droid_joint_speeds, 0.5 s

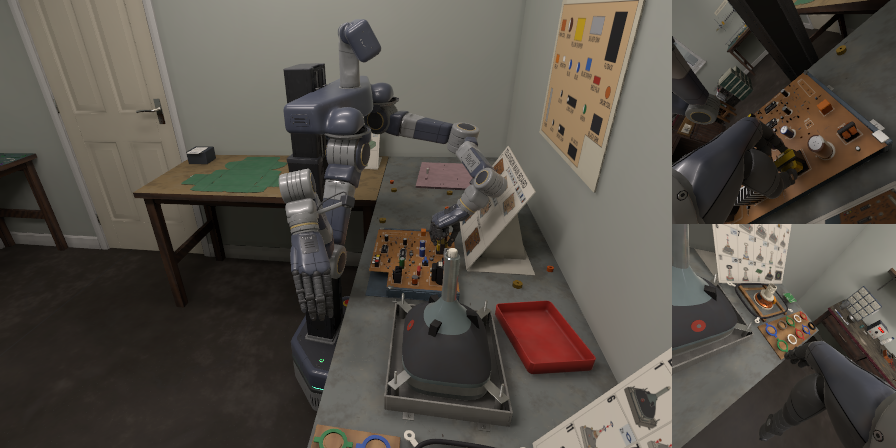R joints 97 37 -4 112 25 -115 -16, 130 -601 922, 0 0 -100, 50 -86 0, 96, tips 15 -12 123, 21 106 124, 4 106 125, -13 107 122, -28 104 102. L joints -12 79 -93 56 118 -91 -107, 346 -116 804, -1 -1 -100, 99 11 -1, 14, tips 16 -27 124, 15 -68 125, 7 -45 63, -10 -43 56, -22 -41 51. Torso joints 491. Base. Camera 402 -1232 1443, -30 84 -46, 95 31 -6

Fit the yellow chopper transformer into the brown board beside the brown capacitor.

[0.00, 0.00, 0.00, 0.01, 0.01, 0.00, 0.00, 0.00, 0.000, 0.000, 0.000, 0.000, 0.000, 0.000, 0.000, 0.000, 0.000, 0.000, 0.000, 0.000, 0.000, 0.000, 0.000, 0.02, 0.03, 0.03, 0.05, 0.01, -0.03, 0.04, 1.00, 0.000, 0.000, 0.000, 0.000, 0.000, 0.000, 0.000, 0.000, 0.000, 0.000, 0.000, 0.000, 0.000, 0.000, 0.000, 0.001, 0.000, 0.000, 0.000]
